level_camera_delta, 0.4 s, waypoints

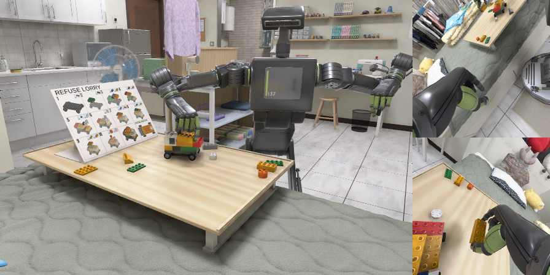R -66 298 994, -1 100 0, 78 1 -62, 39, tips 15 10 124, 14 83 125, 6 46 62, -10 42 56, -22 42 51. L 685 254 1171, 0 100 1, 83 0 55, 6, tips 15 -32 125, 16 -62 125, 6 -43 75, -10 -40 66, -22 -39 60. Base. Camera 529, 0 29 96, 100 0 0

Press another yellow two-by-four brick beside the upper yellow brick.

R491481583502471500485t502530495i503470494m500500500r500500500l500500500 L500500501500500500501t500500500i500499500m500500500r500500500l500500500 B500500500
